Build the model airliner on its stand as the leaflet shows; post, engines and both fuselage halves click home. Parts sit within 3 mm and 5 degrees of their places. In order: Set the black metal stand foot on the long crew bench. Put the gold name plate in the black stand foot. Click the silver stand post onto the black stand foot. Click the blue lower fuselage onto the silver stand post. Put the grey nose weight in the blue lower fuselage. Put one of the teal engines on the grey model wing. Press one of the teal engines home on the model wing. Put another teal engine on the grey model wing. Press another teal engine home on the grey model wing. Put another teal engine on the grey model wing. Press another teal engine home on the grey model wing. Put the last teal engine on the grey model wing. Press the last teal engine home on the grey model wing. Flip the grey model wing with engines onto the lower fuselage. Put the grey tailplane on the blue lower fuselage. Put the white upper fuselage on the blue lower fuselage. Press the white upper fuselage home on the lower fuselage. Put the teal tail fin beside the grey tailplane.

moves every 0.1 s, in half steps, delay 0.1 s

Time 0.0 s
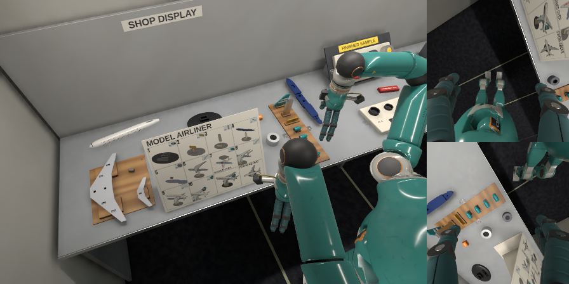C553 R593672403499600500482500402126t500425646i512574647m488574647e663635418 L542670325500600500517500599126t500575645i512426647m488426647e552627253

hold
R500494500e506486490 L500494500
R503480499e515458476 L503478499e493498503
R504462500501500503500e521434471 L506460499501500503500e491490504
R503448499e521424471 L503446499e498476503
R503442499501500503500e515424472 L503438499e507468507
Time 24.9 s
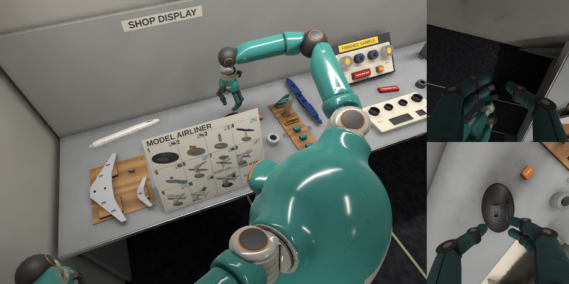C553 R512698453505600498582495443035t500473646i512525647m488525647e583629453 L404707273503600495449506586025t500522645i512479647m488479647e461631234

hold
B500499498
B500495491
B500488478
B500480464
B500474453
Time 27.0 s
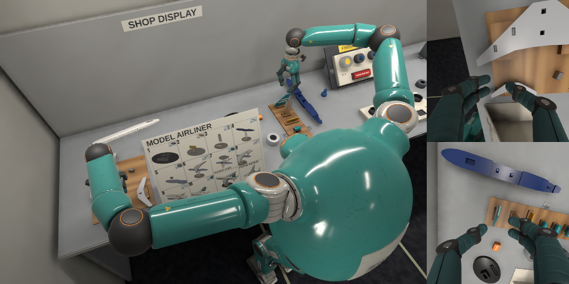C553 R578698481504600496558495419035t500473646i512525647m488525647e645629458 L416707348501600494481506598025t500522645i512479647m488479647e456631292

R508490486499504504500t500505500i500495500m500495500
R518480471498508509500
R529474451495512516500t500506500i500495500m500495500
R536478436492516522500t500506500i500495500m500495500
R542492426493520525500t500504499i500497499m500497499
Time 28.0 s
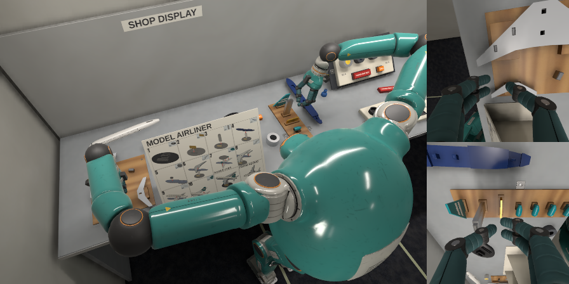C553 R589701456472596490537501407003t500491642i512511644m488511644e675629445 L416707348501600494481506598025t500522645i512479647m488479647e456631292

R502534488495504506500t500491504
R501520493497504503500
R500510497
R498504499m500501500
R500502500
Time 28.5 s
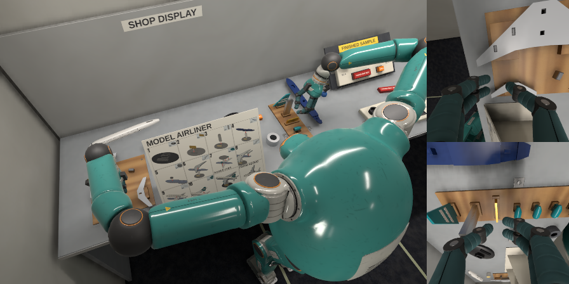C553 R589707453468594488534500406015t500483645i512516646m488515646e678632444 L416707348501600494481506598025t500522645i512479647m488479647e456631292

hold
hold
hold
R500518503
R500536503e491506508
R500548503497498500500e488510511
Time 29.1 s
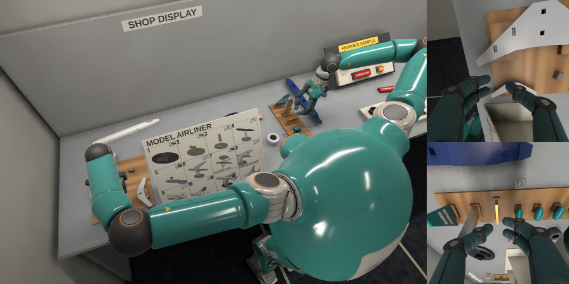C553 R589710454468594488534500406016t500483645i512516646m488516646e677632445 L416707348501600494481506598025t500522645i512479647m488479647e456631292

R500548503
R502544501498500499500
R500536500
R500524500
R500516500
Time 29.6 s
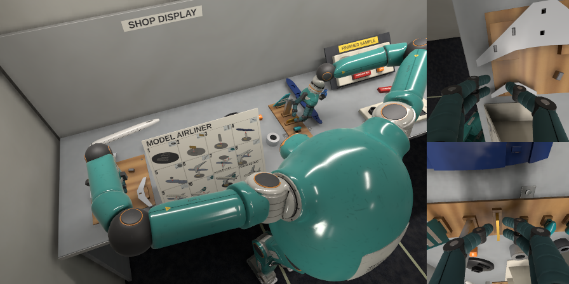C553 R589721454469594487535498406016t500483645i512516646m488516646e674636448 L416707348501600494481506598025t500522645i512479647m488479647e456631292

R500510500
hold
hold
Rt500504500i500496500m500496500
Rt500505500i500495500
Rt500505500m500496500
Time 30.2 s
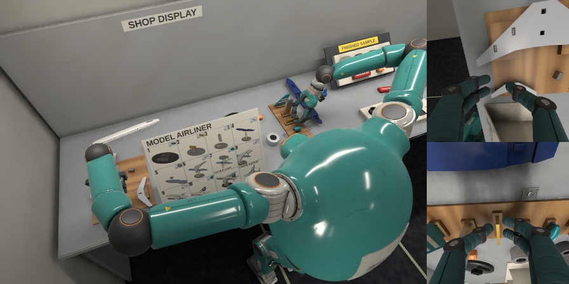C553 R589723454469594487535498406015t500484645i512515647m488515646e674637448 L416707348501600494481506598025t500522645i512479647m488479647e456631292

Rt500505500i500495500m500495500
Rt500505500i500495500
Rt500505500i500495500m500495500
Rt500500499i500499500m500498500
Rt500507496i500493497m500494497
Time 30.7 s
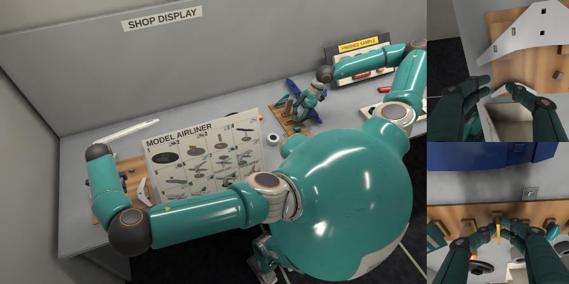C553 R589723454469594487535498406002t500490646i512510647m488510647e674637448 L416707348501600494481506598025t500522645i512479647m488479647e456631292

Rt500515492i500488494m500489494
Rt500521489i500483491m500485492
R502498501
R500486503m500485493
R500472503t500518490i500483491
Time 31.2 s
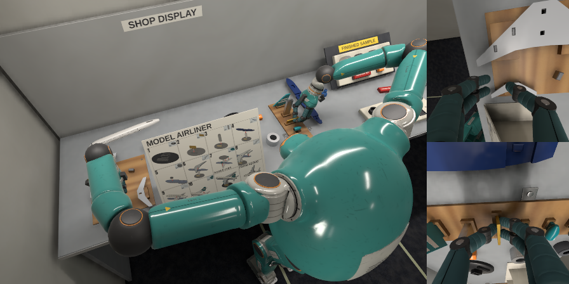C553 R589723454469594487535498406000t500492645i512509647m488509646e674637448 L416707348501600494481506598025t500522645i512479647m488479647e456631292

R500470500m500484493
R501482498i500484492
R500490500
hold
hold
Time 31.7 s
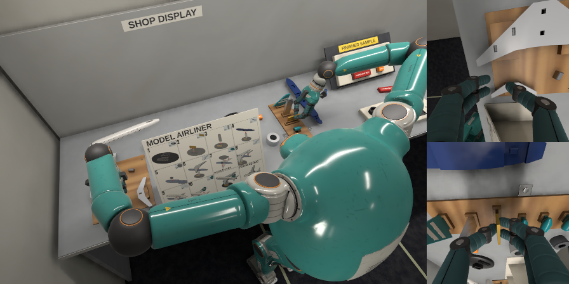C553 R589718454469594487535498406000t500492644i512508646m488509646e675635447 L416707348501600494481506598025t500522645i512479647m488479647e456631292

hold
R498478499500496500500
R493456497500490500500
R469444488500482497500
R443446478498476496500
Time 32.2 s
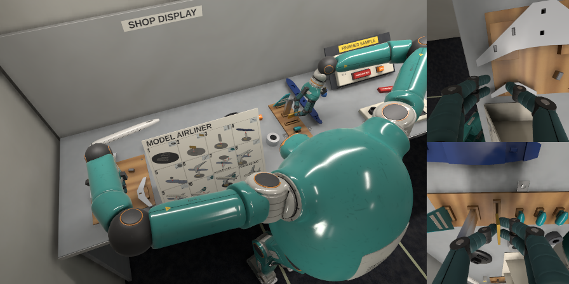C553 R588712454470594485539498408000t500492644i512508646m488509646e675634446 L416707348501600494481506598025t500522645i512479647m488479647e456631292

R418456475498472496500e419488540
R402472478498470496500e397492545
R395486487497468497500
R392496498497468497500
R391506505497470500500
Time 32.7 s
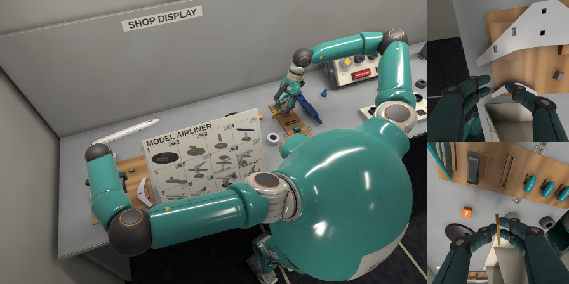C553 R564703448479595476563495422000t500492644i512508646m488509646e653632457 L416707348501600494481506598025t500522645i512479647m488479647e456631292

R393516509497474500500
R396524511497480500500
R398526508497482500500
R408528506499486502500
R419528505499488502500
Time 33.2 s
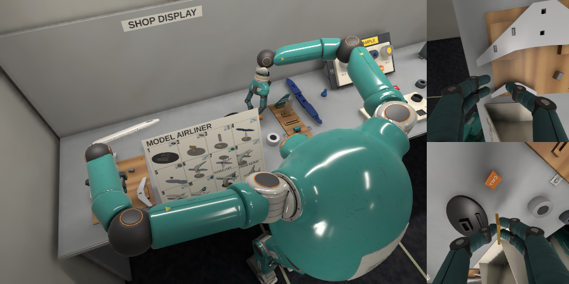C553 R536708450485594469578492438000t500492644i512508646m488509646e620641460 L416707348501600494481506598025t500522645i512479647m488479647e456631292

R436530503500490500500
R455530502502494501500
R478526502
R493520502
R500510500500500500500
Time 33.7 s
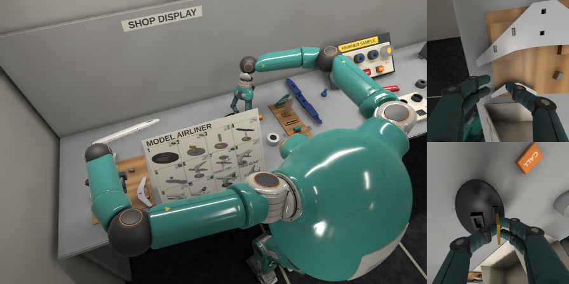C553 R523716451487594468582492443000t500492644i512508646m488509646e603648457 L416707348501600494481506598025t500522645i512479647m488479647e456631292

R500504500
hold
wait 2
R500502500
R498506499
R498510499497500500500
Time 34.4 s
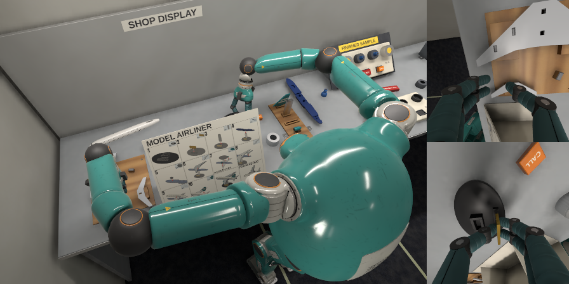C553 R523717451487594468582492443000t500492644i512508646m488509646e603649457 L416707348501600494481506598025t500522645i512479647m488479647e456631292

R498510499
R497510497497500500500t500517491m500484492
R497510497
R498512499
R500510500498500499500
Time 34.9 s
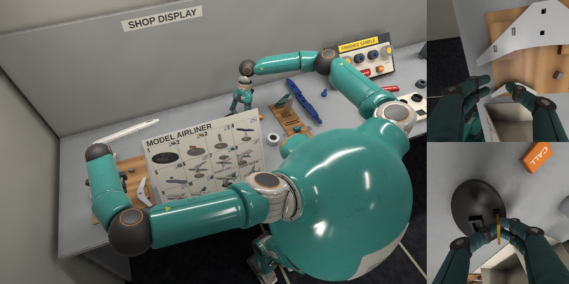C553 R523719450487593466582491443000t500492645i512508646m488509646e602651456 L416707348501600494481506598025t500522645i512479647m488479647e456631292

R500510500
R500508500
R500510500
R500508500
R500500500
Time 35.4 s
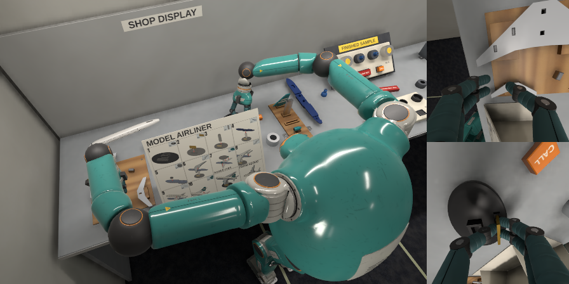C553 R522722450487593465582490444000t500492644i512508646m488509646e601653456 L416707348501600494481506598025t500522645i512479647m488479647e456631292

hold
hold
hold
hold
hold
Rt500516492i500486493m500485493
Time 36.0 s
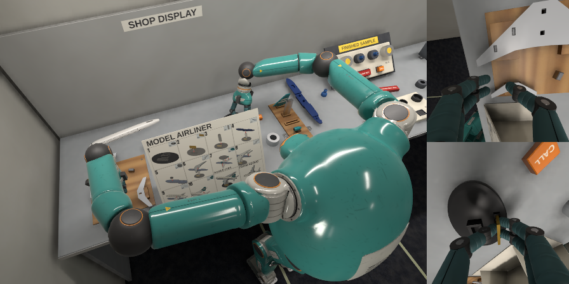C553 R522722450487593465582490444000t500492645i512508646m488509646e601653456 L416707348501600494481506598025t500522645i512479647m488479647e456631292

Rt500507497i500493497m500493497
Rt500499500i500501500m500501500
Rt500498500i500502500m500502500
Rt500497500i500503500m500503500
Rt500497500i500503500m500503500
Rt500494500i500505500m500505500
Rm500504500
hold
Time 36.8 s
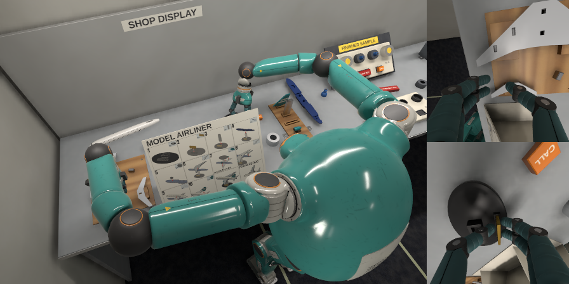C553 R522722450487593465582490444010t500486645i512514646m488514646e601653456 L416707348501600494481506598025t500522645i512479647m488479647e456631292

hold
Rt500497500i500502500m500502500
R501486498t500495500i500505500m500504500
R501468498m500504500
R517454504504504498500i500503500
R541450510506512492500
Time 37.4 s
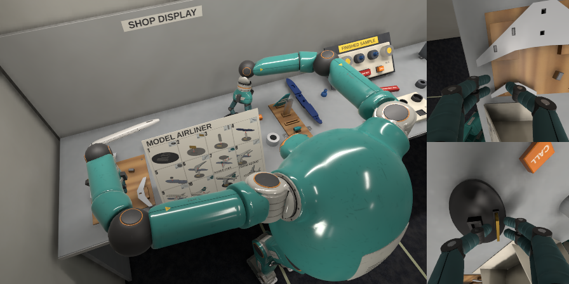C553 R523719450487593465582490444021t500480645i512519646m488518646e602651456 L416707348501600494481506598025t500522645i512479647m488479647e456631292

R563450514509518489500
R580452518510520488500
R587456519512522489500
R589458520512524489500
R590462519513526487500
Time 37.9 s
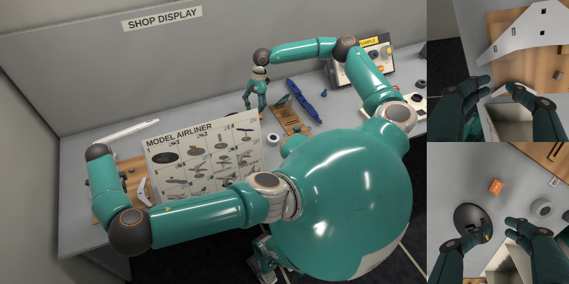C553 R540706454491596475571489430024t500479645i512520646m488520646e619638460 L416707348501600494481506598025t500522645i512479647m488479647e456631292

R592466520514528486500
R592474520516528487500
R591480521516526490500
R583492521512524492500e568476485
R572498522511522493500e558480485
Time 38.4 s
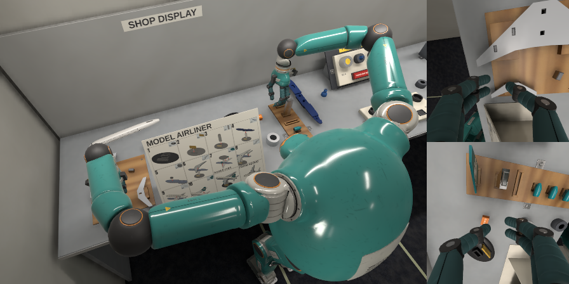C553 R565698460496600491550494413024t500479645i512520646m488520646e640627458 L416707348501600494481506598025t500522645i512479647m488479647e456631292

R558504521509516495500
R545508518508512496500
R530508514505508497500
R520506511503506497500
R511504506
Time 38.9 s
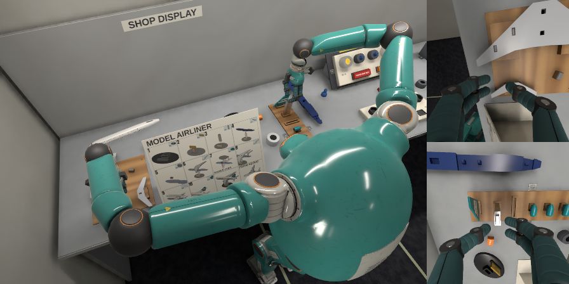C553 R579699465499600499536499407024t500479645i512520646m488520646e652625455 L416707348501600494481506598025t500522645i512479647m488479647e456631292

hold
hold
hold
hold
R500516500502502501500
R498534499
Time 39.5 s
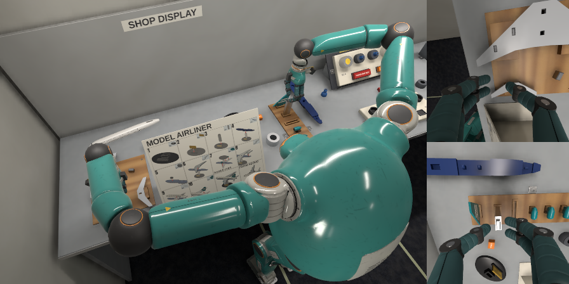C553 R581700466500600500535500406024t500479645i512520646m488520646e653625455 L416707348501600494481506598025t500522645i512479647m488479647e456631292

R500538497500502500500
R498534499
R500532500
R500532500
R500526500
